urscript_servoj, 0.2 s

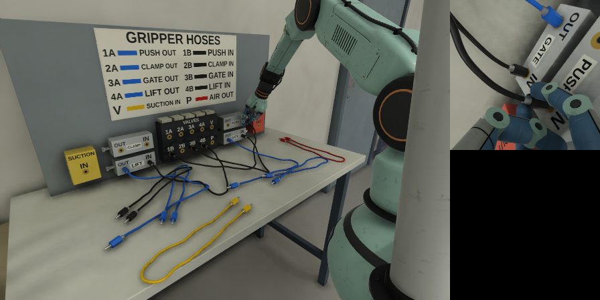R joints 26 47 73 30 32 -48, 652 -267 119, 46 1 -89, 89 1 46, 23, tips 0 29 102, 15 7 150, -12 6 148. Torso joints 281. Base. Camera -104 485 413, 72 -58 -37, -63 -77 -1
servoj([0.4546, 0.8158, 1.2817, 0.5226, 0.5533, -0.8440])
rq_move(214)
set_thumb([0.000, 0.029, 0.102])
set_index([0.015, 0.007, 0.150])
set_middle([-0.012, 0.006, 0.148])
set_torso([0.281])
set_base([0.000, 0.000, 0.0000])

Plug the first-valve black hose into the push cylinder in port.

servoj([0.4549, 0.8166, 1.2823, 0.5208, 0.5532, -0.8430])
rq_move(202)
set_index([0.019, 0.009, 0.149])
set_middle([-0.017, 0.009, 0.147])
